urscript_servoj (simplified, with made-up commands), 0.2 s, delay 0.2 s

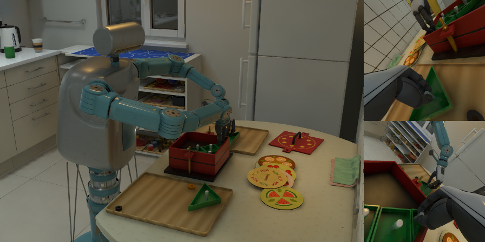R joints 86 7 -83 67 95 -55 -34, 539 88 867, 0 4 -100, 7 100 4, 4, tips 14 36 124, 24 54 125, 6 56 125. L joints 94 61 -109 84 117 -35 -44, 554 329 808, 0 0 -100, -66 76 0, 5, tips 15 -36 124, 24 -54 126, 7 -57 125. Torso joints 246. Base. Camera 661 -1654 1614, -16 92 -35, 99 17 -1
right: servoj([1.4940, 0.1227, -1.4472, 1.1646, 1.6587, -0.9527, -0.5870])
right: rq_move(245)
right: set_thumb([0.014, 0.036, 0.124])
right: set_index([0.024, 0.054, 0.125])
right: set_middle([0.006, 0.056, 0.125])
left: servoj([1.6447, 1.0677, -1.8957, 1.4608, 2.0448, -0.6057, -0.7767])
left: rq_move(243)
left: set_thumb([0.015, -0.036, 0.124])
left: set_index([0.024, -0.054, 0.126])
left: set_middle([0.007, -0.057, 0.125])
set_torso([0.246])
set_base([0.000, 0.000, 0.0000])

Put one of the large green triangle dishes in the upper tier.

right: servoj([1.4931, 0.1228, -1.4478, 1.1644, 1.6583, -0.9521, -0.5880])
right: rq_move(255)
right: set_thumb([0.014, 0.035, 0.124])
right: set_index([0.024, 0.053, 0.125])
right: set_middle([0.006, 0.055, 0.125])
left: servoj([1.6887, 1.0879, -1.8914, 1.4925, 2.0198, -0.6424, -0.7346])
left: rq_move(255)
left: set_thumb([0.016, -0.044, 0.122])
left: set_index([0.022, -0.049, 0.124])
left: set_middle([0.007, -0.054, 0.124])
set_base([0.000, 0.000, 0.0002])
